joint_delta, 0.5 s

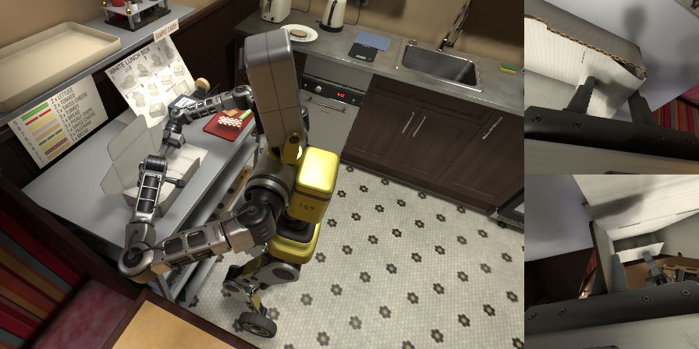R joints 74 34 -96 61 -19 57 -99, 546 -70 49, 1 93 -37, -100 1 1, 3. L joints 73 38 -76 112 63 -93 77, 457 127 69, 29 0 -96, -12 99 -3, 51. Torso joints 403. Base. Camera -33 612 938, 14 -64 -75, -95 -30 9

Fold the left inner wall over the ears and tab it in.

R496497500490499509492497 L458533456525357594448460 B500500500
